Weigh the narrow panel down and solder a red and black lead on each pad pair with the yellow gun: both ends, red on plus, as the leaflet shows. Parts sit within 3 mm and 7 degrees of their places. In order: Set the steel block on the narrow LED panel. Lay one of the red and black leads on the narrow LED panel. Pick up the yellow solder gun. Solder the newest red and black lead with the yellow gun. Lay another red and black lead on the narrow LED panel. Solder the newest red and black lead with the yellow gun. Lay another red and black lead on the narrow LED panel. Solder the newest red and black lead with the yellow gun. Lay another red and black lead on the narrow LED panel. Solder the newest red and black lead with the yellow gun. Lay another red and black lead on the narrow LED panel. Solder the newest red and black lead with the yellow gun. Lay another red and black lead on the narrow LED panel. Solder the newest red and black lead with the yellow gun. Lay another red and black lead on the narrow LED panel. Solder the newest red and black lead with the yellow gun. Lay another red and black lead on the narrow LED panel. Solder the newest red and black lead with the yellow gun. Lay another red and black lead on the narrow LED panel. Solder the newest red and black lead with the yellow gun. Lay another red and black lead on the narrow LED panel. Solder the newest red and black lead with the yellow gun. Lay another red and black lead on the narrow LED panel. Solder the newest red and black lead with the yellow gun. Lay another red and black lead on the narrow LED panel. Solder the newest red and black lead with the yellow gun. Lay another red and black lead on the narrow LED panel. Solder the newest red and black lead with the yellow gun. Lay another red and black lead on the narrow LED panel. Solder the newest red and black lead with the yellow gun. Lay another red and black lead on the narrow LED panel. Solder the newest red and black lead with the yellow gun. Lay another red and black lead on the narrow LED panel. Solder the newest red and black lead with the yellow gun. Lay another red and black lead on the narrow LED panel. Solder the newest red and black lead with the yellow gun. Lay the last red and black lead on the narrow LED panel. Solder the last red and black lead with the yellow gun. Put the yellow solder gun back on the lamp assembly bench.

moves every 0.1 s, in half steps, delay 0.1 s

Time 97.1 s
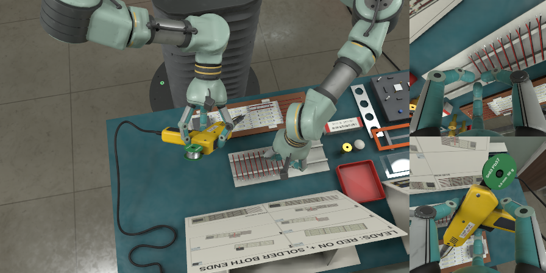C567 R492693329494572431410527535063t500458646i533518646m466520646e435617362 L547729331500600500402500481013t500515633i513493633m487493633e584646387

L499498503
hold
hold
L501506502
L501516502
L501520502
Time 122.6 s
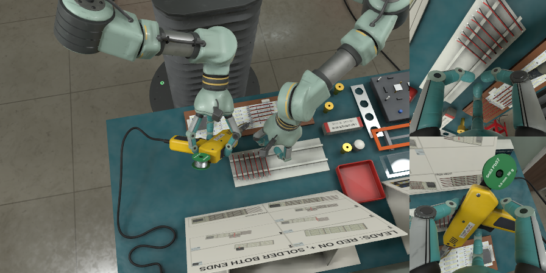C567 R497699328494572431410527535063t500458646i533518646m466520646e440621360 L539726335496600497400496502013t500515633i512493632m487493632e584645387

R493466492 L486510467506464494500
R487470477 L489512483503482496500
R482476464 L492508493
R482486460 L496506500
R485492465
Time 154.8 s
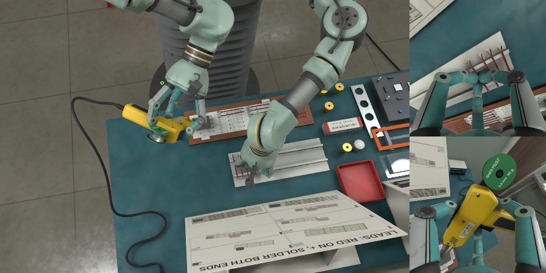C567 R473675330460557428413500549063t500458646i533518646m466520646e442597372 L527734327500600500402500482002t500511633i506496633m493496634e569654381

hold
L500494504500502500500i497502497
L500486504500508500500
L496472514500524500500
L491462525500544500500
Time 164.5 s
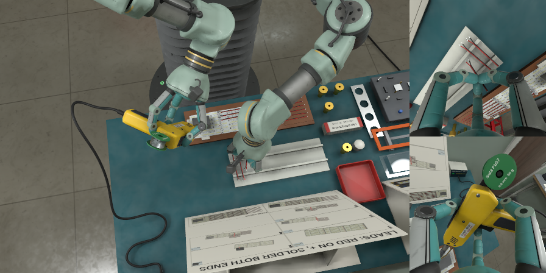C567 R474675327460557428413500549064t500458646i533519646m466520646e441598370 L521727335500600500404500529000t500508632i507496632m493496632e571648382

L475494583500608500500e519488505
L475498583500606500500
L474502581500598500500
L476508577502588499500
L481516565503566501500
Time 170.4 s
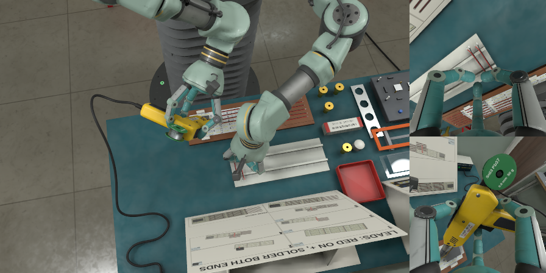C567 R481678333460557428413500549064t500458646i533519646m466520646e450600371 L520727327499600500401499484013t500515633i512493632m488493633e565652380

R448460451 L493510492
R452480454 L496506500
R462490464
R478494480
hold
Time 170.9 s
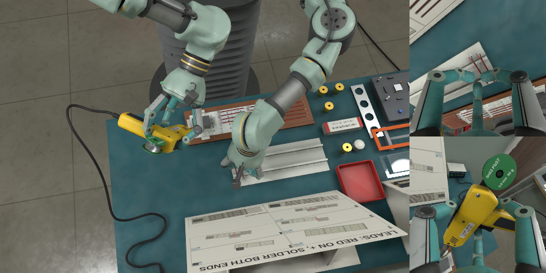C567 R471674324460557429413500549064t500458646i533519646m466520646e438598371 L519729326500600500402500481013t500515633i512493632m488493633e562653380

hold
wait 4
L501496502
hold
hold
hold
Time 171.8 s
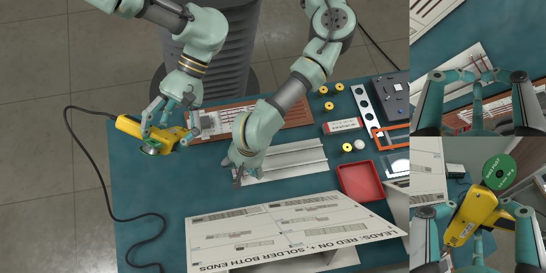C567 R471673323460557428413500549064t500458646i533519646m466520646e438598371 L519729326500600500402500481013t500515633i512493632m488493633e562653380

L500506504
L500516504
L502520503
L501516502
L501510502
L500508504
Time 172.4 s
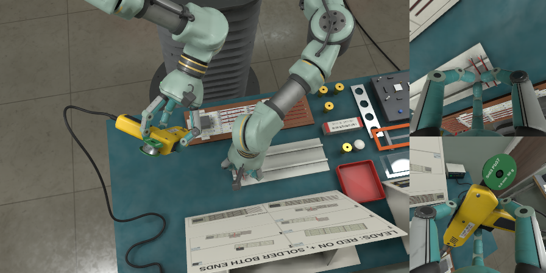C567 R471673323460557428413500549064t500458646i533519646m466520646e438598371 L519732326500600500402500481013t500515633i512493632m488493633e561656380

L503504505
L506502506
L507502505
L507502505t500496500i497501501m504503500
Rt501529491m515490495 Lt500495500i496502501
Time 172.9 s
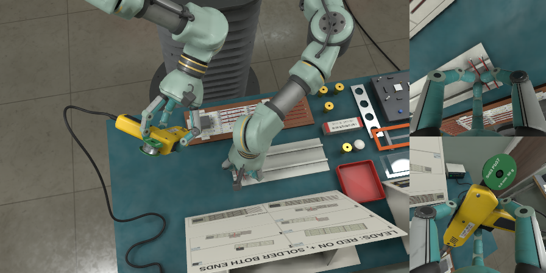C567 R471673324460557428413500549064t500458646i533519646m466520646e438598371 L520734326500600500402500481012t500514633i512493632m488493633e562657380

Lt500495500i496502500m505503499
Lt500495500i496502500m505503500
Lt500501500i496503500m505503500
Li496503500
Lt500498499i499502499m502502498
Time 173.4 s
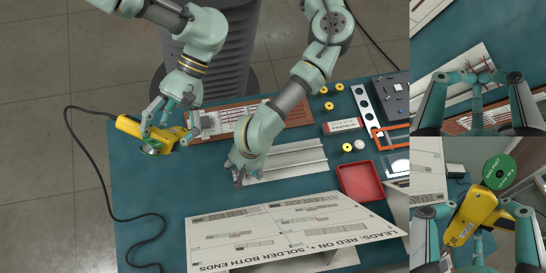C567 R471673324460557428413500549063t500458646i533519646m466520646e438598371 L520734326500600500402500482002t500510633i507495634m494496634e563656380

Lt500495498i497502497m504503496
Lt500494497i496502495m505503495
L501494502500502500500
L500488504500508500500
L499474510500524500500
L497464520500544500500
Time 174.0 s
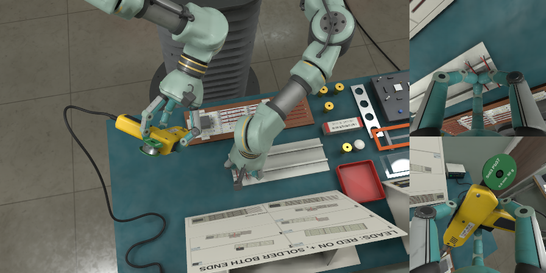C567 R471674323460557428413500549063t500458646i533519646m466520646e438598371 L520733326500600500401500485000t500509632i508496632m494497632e563655380

L494464540500568500500
L491470558498588501500
L485480572500600500500e535478510
L485488577500606500500e533486509
L485494579500606500500
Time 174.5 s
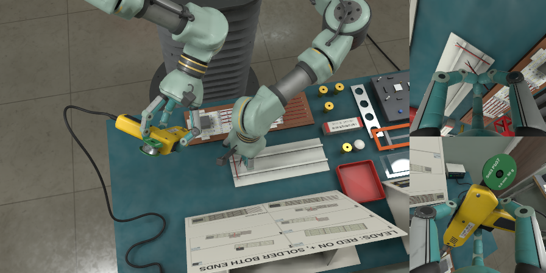C567 R471673324460557428413500549063t500458646i533519646m466520646e438597371 L518727337500600500410500544000t500509632i508496632m494497632e571649382

L485500579502606499500
R504494503 L485502577502598499500
R507498505 L484508575502588499500
R515504506 L488518561500566500500
R520508507 L492524543501546502500
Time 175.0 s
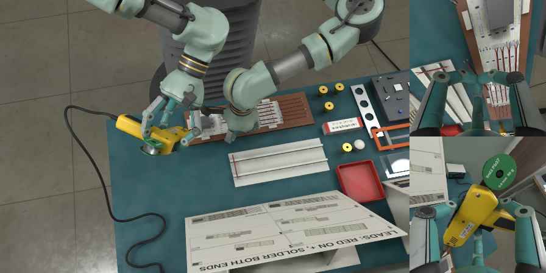C567 R471674324460557428413500549063t500458646i533519646m466520646e439598371 L515728354500600499467501594000t500509632i508496632m494497632e575645383

R522508506 L497524524501524502500
R523510508 L500520512
R523510508 L500514504
R520512507 L499512503
R515508506 L499510503
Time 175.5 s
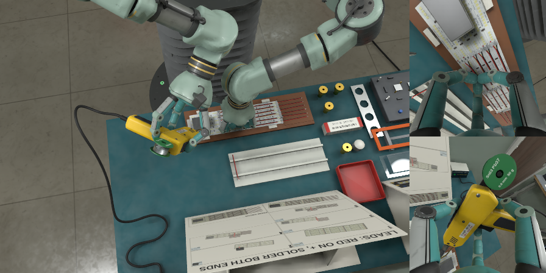C567 R476677324460557428413500549063t500458646i533519646m466520646e445601370 L514733358500600500482500598000t500509632i508496632m494497632e575648383

R509504504 L499508503i496502497m504502497
R505500504 Lt500499499i498501498m502501498
Lt500503499i502499499m497498499
Lt500506500i505497500m494496500
Lt500506501i505497501m494496501
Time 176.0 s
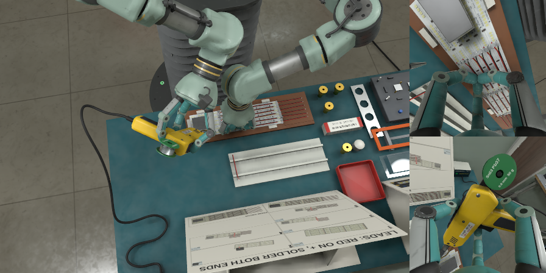C567 R478678325460557428413500549063t500458646i533519646m466520646e446602369 L514735358500600500481500598002t500510631i508495631m493496632e575649383

Lt500505502
Lt500505502m497498501
L499494503m497499501
R500496504 L500490504t500504502
R504500507 L502486503499500510500t500504503
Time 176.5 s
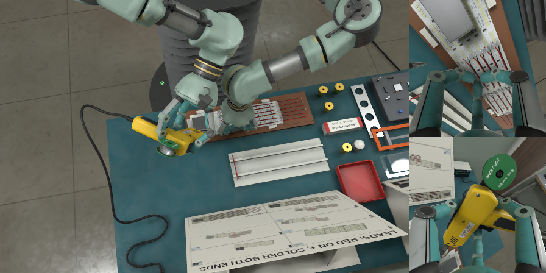C567 R478678325460557428413500549063t500458646i533519646m466520646e446602369 L514734358500600500481500598013t500514632i512493632m487493633e575649383

R509502513 L506484503495500521500t500502502m501500500
R518510520 L510484501492500534500t500499500m501500500
R523516526 L513484502491500542500t500497499
R524522528 L512484500491500542500
R522524524 L508486502493500533500
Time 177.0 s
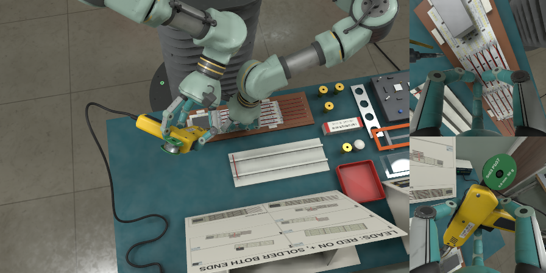C567 R481681328460557428413500549063t500458646i533519646m466520646e451604369 L515731358479598496481500598014t500515633i513493633m487492633e590654391

R514522517 L504490503495500521500
R506518510
hold
R497502504 L497498502
hold
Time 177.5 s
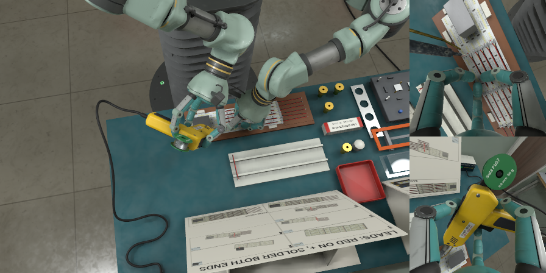C567 R484686330460557428413500549063t500458646i533519646m466520646e454606368 L516730358467594493481500598013t500514633i513493633m487492633e595656394

hold
hold
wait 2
L497498502
hold
hold
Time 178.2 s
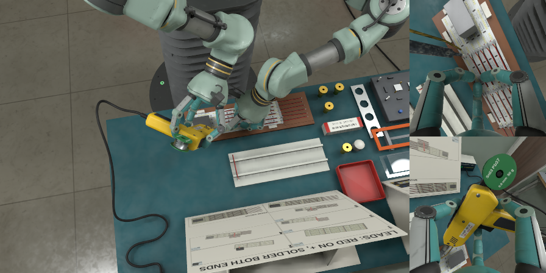C567 R484686331460557428413500549063t500458646i533519646m466520646e455606368 L515730358467594493481500598013t500514633i513493633m487492633e595656394

hold
R499498503
R497500504
R497504504
R497504504
R498504501 L502494503500498500500
R497502499 L506490503500494500500
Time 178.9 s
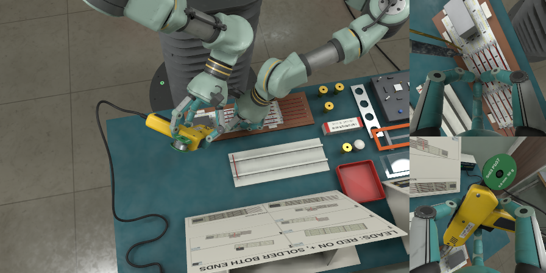C567 R484687331460557428413500549063t500458646i533519646m466520646e455607368 L515730358467594493481500598013t500514633i513493633m487492633e595656394

R498494501 L513484502503482498500
R500484504 L517478498507468496500
R500484512 L516476480512448493500
R499492514 L513478461515430490500
R497502511 L504484445517418489500
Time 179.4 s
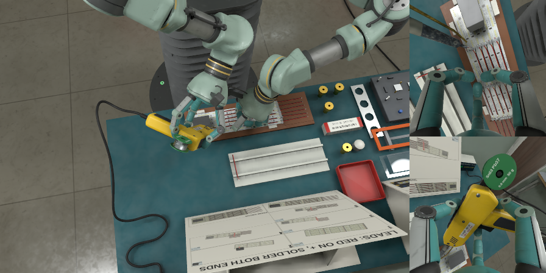C567 R484686331460557428413500549063t500458646i533518646m466520646e455606368 L519727355471595491458496591013t500514633i513493633m487492633e595654394

R497504506 L497488437517412486500
R496506500 L494494435518410488500
R496502500 L491496434518408488500
R497494502 L491498434518408488500
R500482504 L489498435517410486500
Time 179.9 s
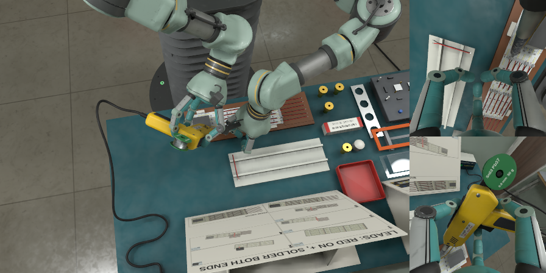C567 R483688331460557428413500549063t500458646i533519646m466520646e455607368 L519726340488599491409492541013t500514633i513493633m487492633e580652385

R500468504 L487498436516420487500
R496456500 L486502442512432489500
R483442489 L488506454510448492500
R471432477 L489512467506464494500
R459442463 L490512483
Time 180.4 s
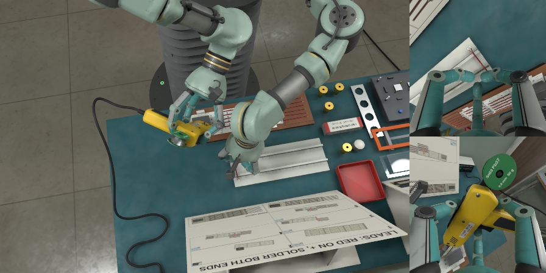C567 R482680330460557428413500549063t500458646i533519646m466520646e450600371 L517727327499600499401499486013t500514633i513493633m487492633e562653380

R450460455 L492510493
R451480456 L496504500
R460490465
R476494481
hold
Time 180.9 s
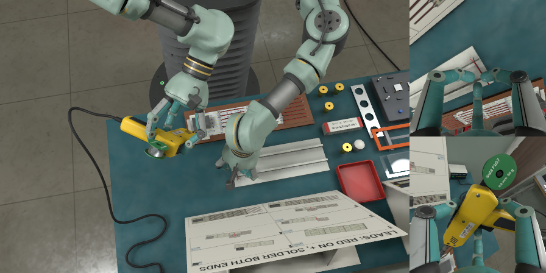C567 R472674321460557429413500549063t500458646i533518646m466520646e439598371 L515729325500600500402500482013t500514633i513493633m487492633e559654379

hold
L502496503500498500500
hold
hold
hold
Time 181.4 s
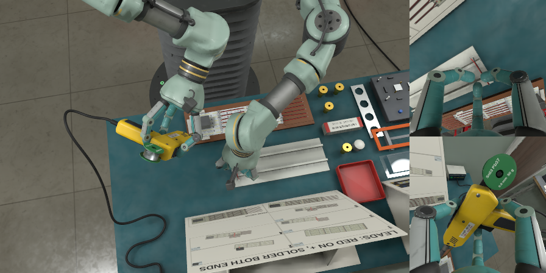C567 R471673320460557428413500549063t500458646i533518646m466520646e438598371 L515729325500600500402500481013t500514633i513493633m487493633e559654379

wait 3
L502496503
hold
hold
L500506504
L498516505498502501500
L498520505
L500516504
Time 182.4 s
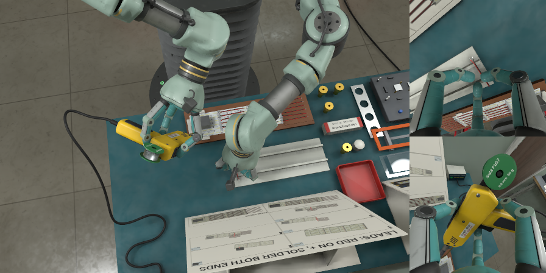C567 R471673320460557428413500549063t500458646i533518646m466520646e438598371 L515731325500600500402500482013t500514633i513493633m487492633e559656379

L502512503
L500508504
L502504503
L505502504
L507502505
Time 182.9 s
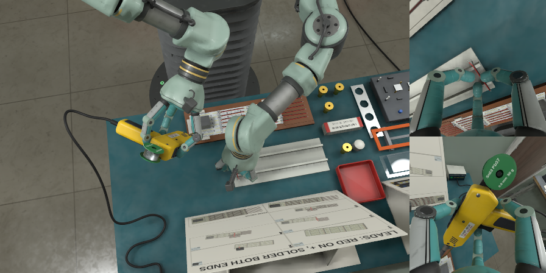C567 R471673320460557428413500549063t500458646i533518646m466520646e438598371 L515734325500600500402500482013t500514633i513493633m487492633e559658379

Rt501529491m516491496 L507500505t500496500i496502500m504502500
L506500503t500495500m504503500
Lt500495500i496502500m504503500
Lt500495500i496503500m504503500
Lt500500499i496503500m504503500
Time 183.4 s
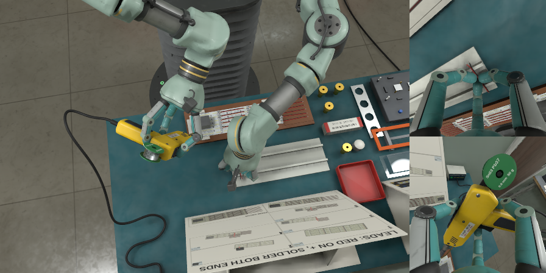C567 R471673320460557428413500549063t500458646i533519646m466520646e438598371 L516734326500600500402500482004t500510634i509495633m492495633e560658380

Li496503500m504503500
Lt500497498i499501498m501501498
Lt500494497i496502496m503502496
L500498504i496502496m504502496
L500494504500502500500
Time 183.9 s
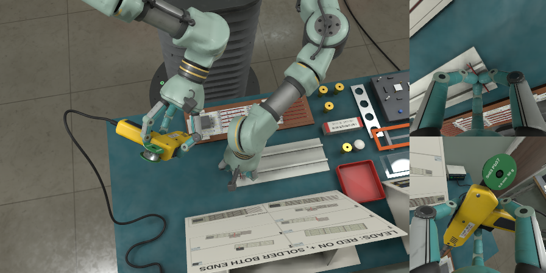C567 R471673320460557428413500549063t500458646i533519646m466520646e438598371 L516734326500600499402500482001t500508632i507495632m493496632e560658380

L500488504500508500500
L500476509500524500500
L500464516500544500500
L497464536500568500500
L495468553500588500500e530478504
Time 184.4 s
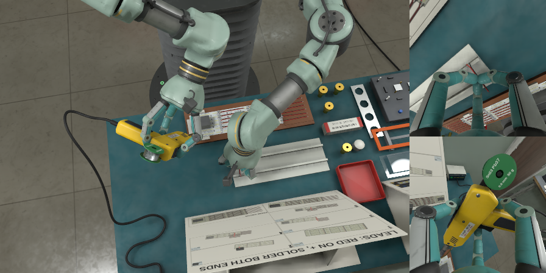C567 R471674320460557428413500549063t500458646i533519646m466520646e438598371 L516729328500600500400500506000t500508632i507495632m493496632e562653380

Re497510490 L494480567500600500500
L494486572500604500500
L495496574500606500500
L493498575502606499500
L495504574502600499500
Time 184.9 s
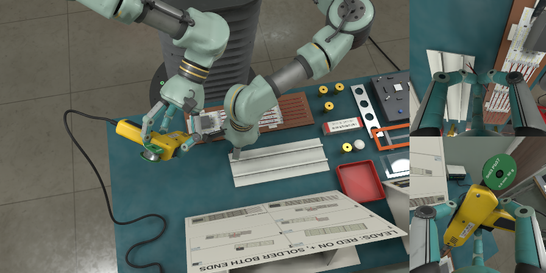C567 R471673320460557428413500549063t500458646i533519646m466520646e438599370 L515727343500600499436500577000t500508632i507495632m493496632e571648382

L493508570500588500500
L496518555500566500500
R502496503 L496524539500546500500
R509500504 L498524522502524499500
R517506506 L499518510
